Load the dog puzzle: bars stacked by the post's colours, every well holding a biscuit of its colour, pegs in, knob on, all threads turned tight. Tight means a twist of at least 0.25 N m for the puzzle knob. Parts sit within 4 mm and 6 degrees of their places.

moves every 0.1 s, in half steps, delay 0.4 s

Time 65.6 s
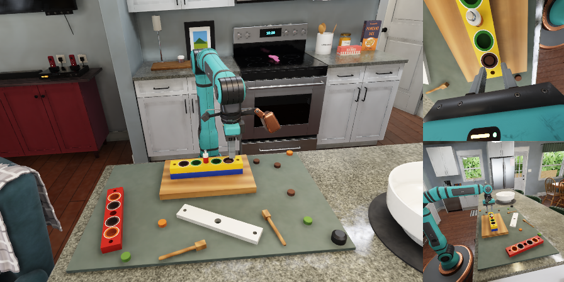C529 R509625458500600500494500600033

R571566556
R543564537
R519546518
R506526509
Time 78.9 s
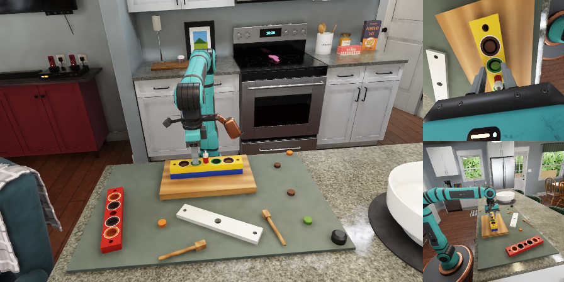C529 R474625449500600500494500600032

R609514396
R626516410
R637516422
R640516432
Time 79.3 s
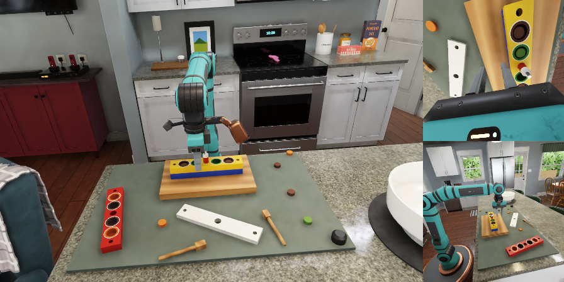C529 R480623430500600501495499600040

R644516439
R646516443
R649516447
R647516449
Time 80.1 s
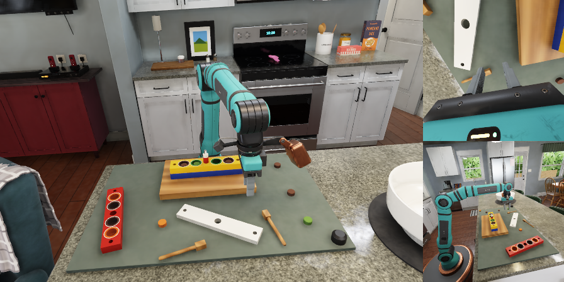C529 R521628407500600500495500600040

R611532463
R579542474
R544540486
R519526496
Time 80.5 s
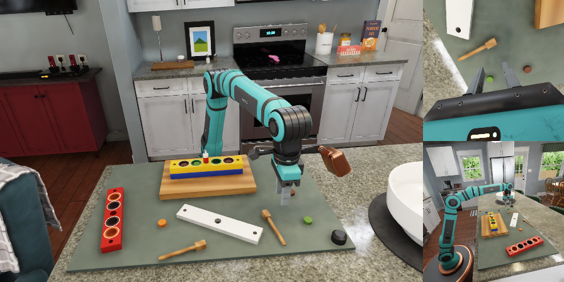C529 R544631399500600500495500600040

hold
hold
hold
R499498502
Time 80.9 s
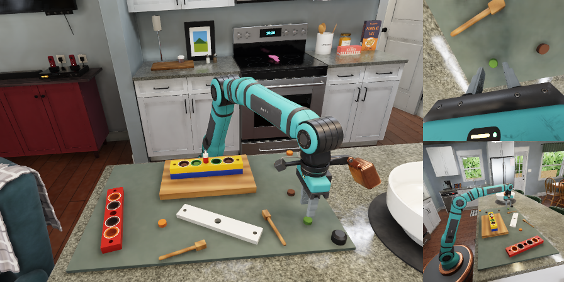C529 R556637395500600500495500600040

hold
R499506502
R501522503
R501534503
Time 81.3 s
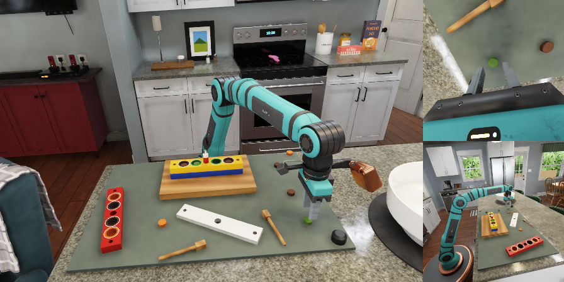C529 R557638395500600500495500600040

R501540503
R499532504
hold
hold
hold
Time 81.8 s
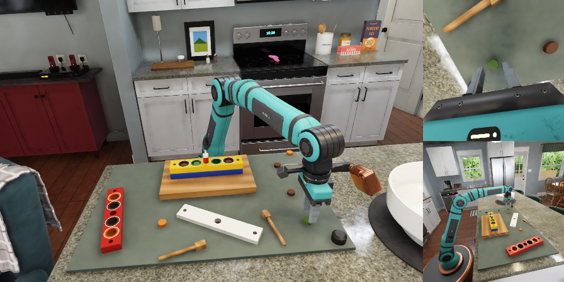C529 R557643395500600500495500600040

R499498502500500500482
hold
hold
hold
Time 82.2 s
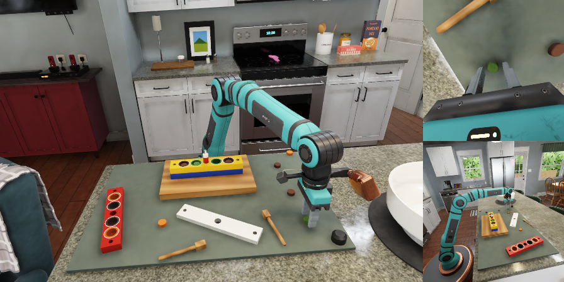C529 R557646395500600500495500600040

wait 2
R494472505
R485448514
R462428537
R436426560
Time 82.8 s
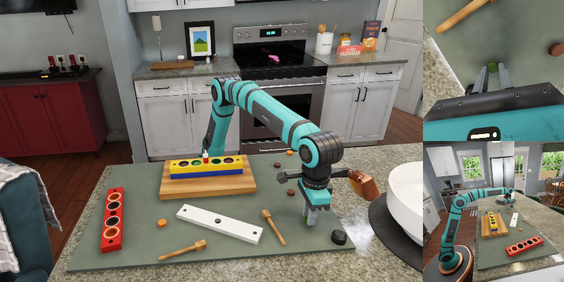C529 R557646395500600500495500600023

R411438582
R397450596
R390462602
R388468605
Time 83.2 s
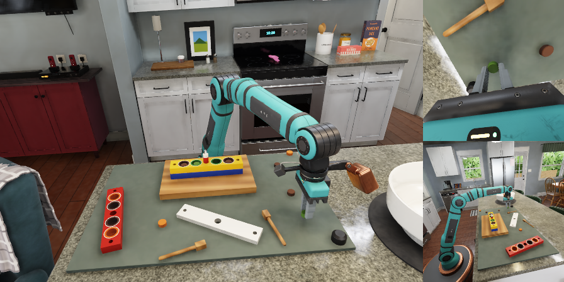C529 R553638398500600500494500600023

R385470605
R384470607
R384470607
R384470607
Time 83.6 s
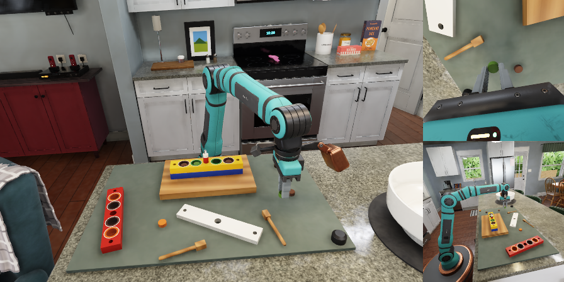C529 R537631413500600500494500600023

R384470607
R387470607
R387470607
R390474602
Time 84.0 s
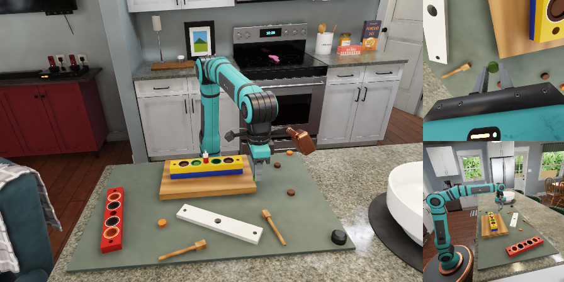C529 R520627428500600500494500600023

R404490589
R424508571
R451524546
R473532525
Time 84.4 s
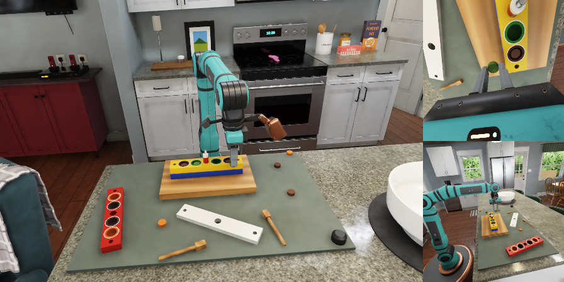C529 R503623444500600500494500600023

R489532512
R497530505
R499522504
hold
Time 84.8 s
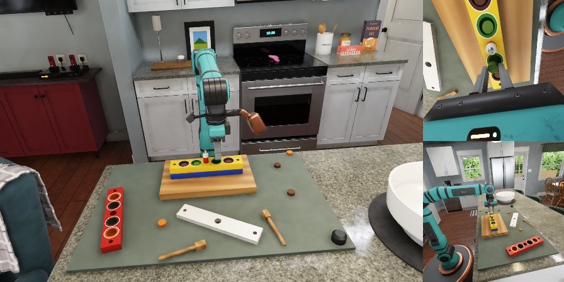C529 R493625452500600500494500600023

hold
hold
hold
R499498502500500500509
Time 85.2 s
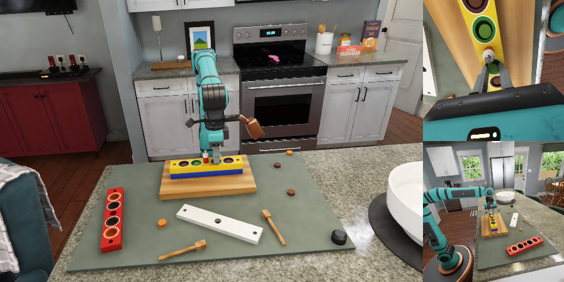C529 R492630453500600500495500600023

hold
hold
hold
R499484497498506499500
R498462492498516499500
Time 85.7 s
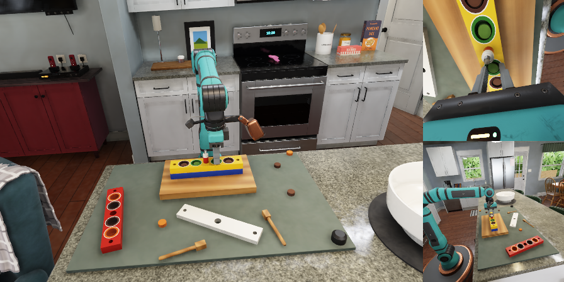C529 R492630453500600500495500600032

R494448467500528500500
R487450430500538500500
R476466398500550500500
R464484380500560500500
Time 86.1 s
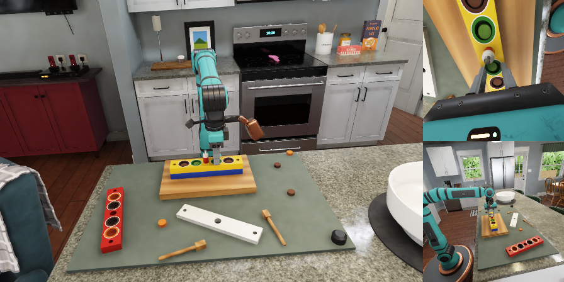C529 R492629453500600500496500600032

R441498381499566502540
R416506393499566502540
R393512409499562502540
R374514425499556502540
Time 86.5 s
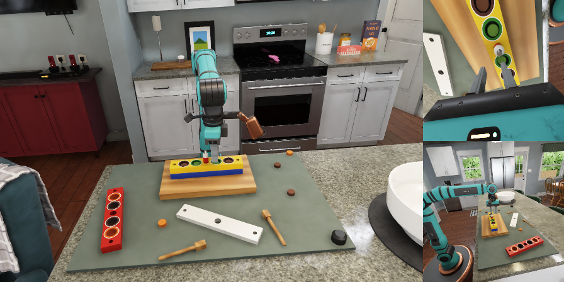C529 R491622442500600500516500599032

R364514437499552502540
R357514447499546502524
R354514455499542502500
R352514461499542502500
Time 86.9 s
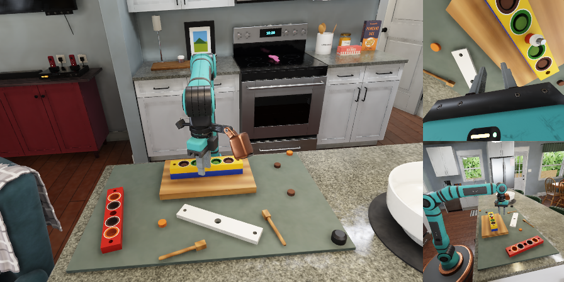C529 R478624426500600500548500588039

R351514465499542502500
R350514467499546502500
R352514468499548502500
R352514468499550502500
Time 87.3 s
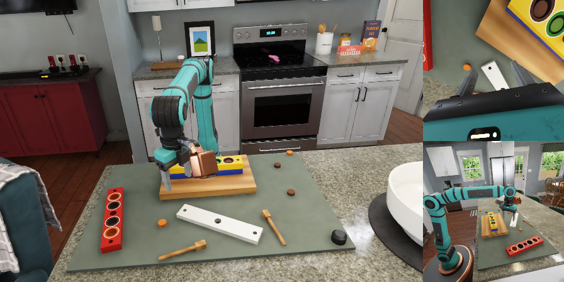C529 R457626417500600500568500573074

R358516470500548500500
R367522471500546500500
R391532478500540500500
R427542486499532502500
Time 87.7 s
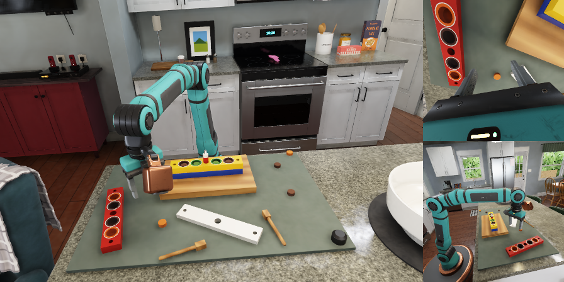C529 R435628411500600500584500554074

R460538494499522502500
R484526499
hold
hold
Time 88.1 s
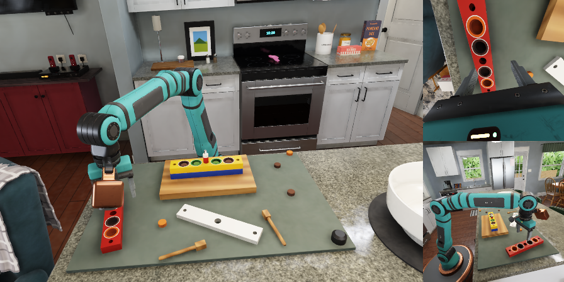C529 R415633406501600500595499533074

hold
hold
hold
hold
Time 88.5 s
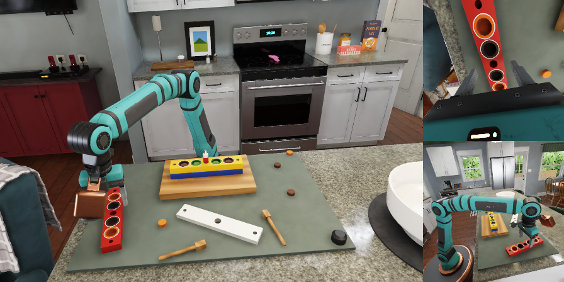C529 R412637406500600500597500526074

R502496501
R504496501
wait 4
R502520501
R502540501
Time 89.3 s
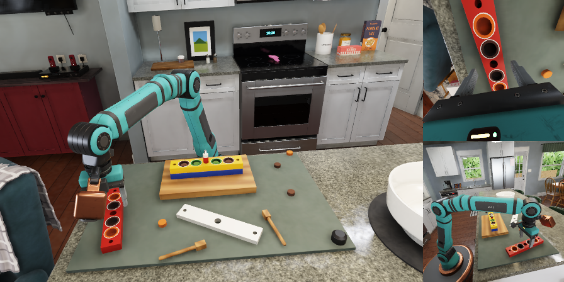C529 R412637406500600500597500526074

R502554501
R502552501
R502536501
R502520501
hold
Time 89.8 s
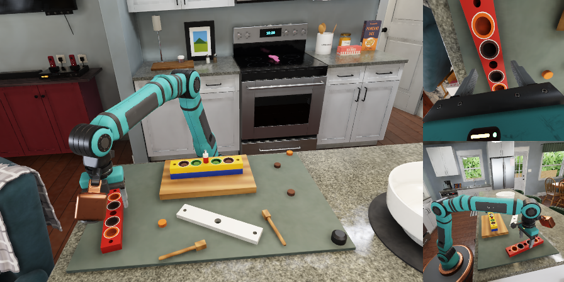C529 R412640406500600500597500526074

R502502501500500500474
hold
hold
hold
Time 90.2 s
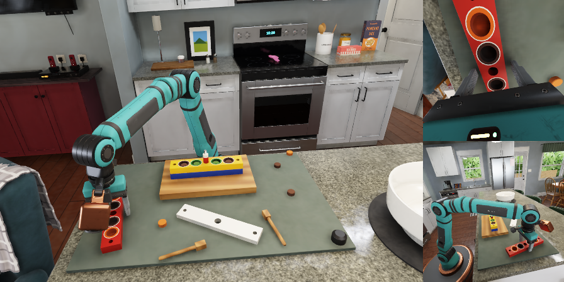C529 R412646405500600500597500526074

hold
R501498503500500500496
hold
hold
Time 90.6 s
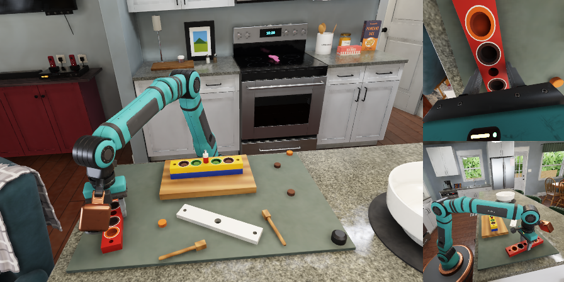C529 R412646405500600500597500526051

hold
R503472502500494500500
R508446506500486500500
R531420519499470502500
R557408537499454502500
R587414558499446502500
R606426571500442500500
R616438578501442498500
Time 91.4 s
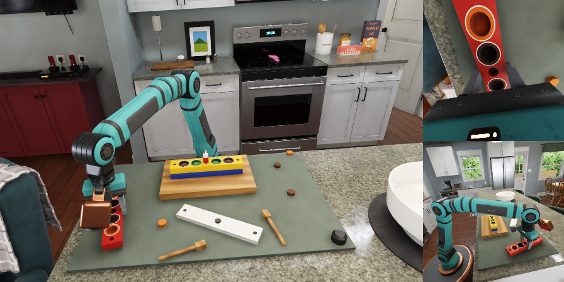C529 R413641406500600500595500531051

R621444582501442498500
R624448581501440498500
R626448582500440500500
R624448584500440500500
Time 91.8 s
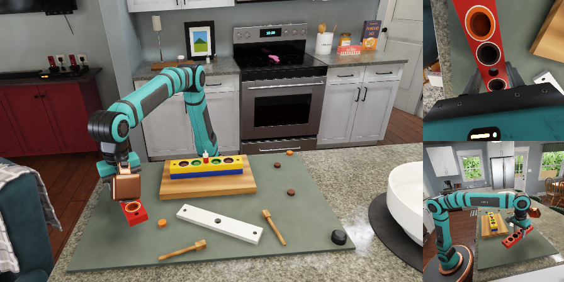C529 R427630415499600500582501558051

R624448584500440500500
R624450584501440498500
R624450584501440498500
R624450584501440498500
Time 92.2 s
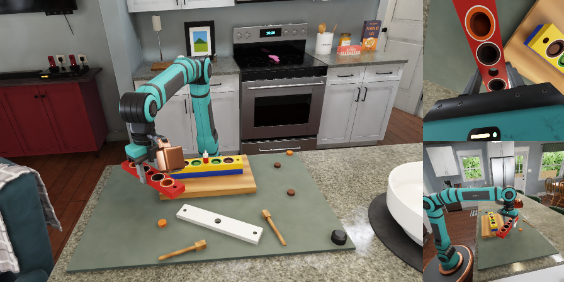C529 R446622427499600500559501580051

R623450583501442498500
R616462578501442498500
R605476570501446498500
R574502551501456498500
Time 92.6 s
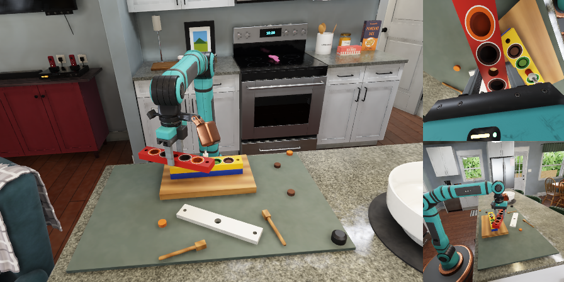C529 R464615440499600499531501595051

R546520532501468498500
R521526515
R507520507
R502510504
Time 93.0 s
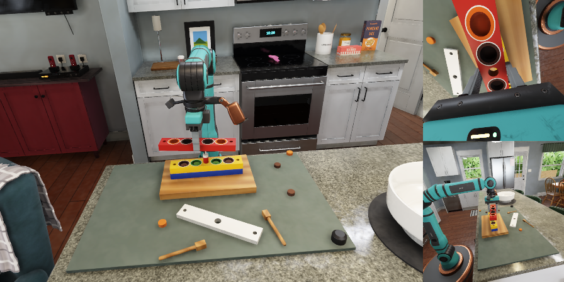C529 R481611451499600500503500600051

hold
hold
hold
hold
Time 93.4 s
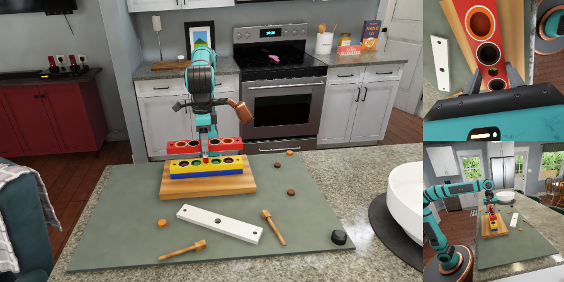C529 R483615452500600500495500600051

hold
hold
R498496503
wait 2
R499512502
R501524503
R501534503
R501534503
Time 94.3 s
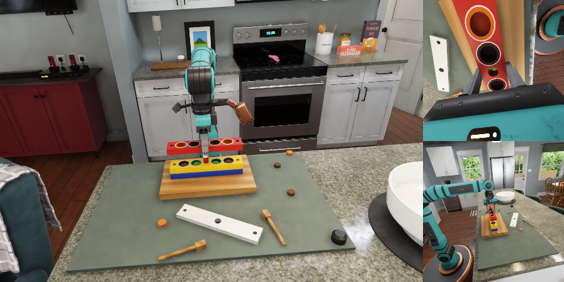C529 R483615452500600500495500600051

R501540503
R501546503
R499546502
R499540502
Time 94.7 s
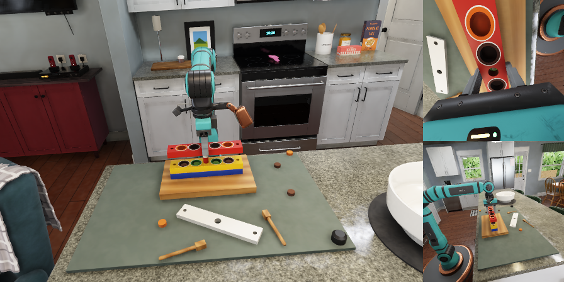C529 R483619452500600500495500600051

R499526502
hold
hold
hold
